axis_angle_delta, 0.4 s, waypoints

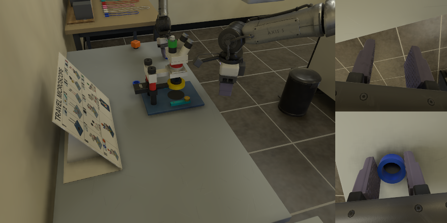R 283 -277 21, -6 30 -95, 98 17 0, 36. L 280 410 233, 0 0 -100, -45 -89 0, 44. Base. Camera 645 1016 694, -21 -74 -64, -96 27 -1

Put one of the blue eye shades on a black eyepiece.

right position: 0.1 0.5 2.5; rotation: 0.84 -0.53 0.08 0.1; gripper: 3.0
left position: 0.0 0.0 -0.1; rotation: 0.30 -0.12 0.94 0.7
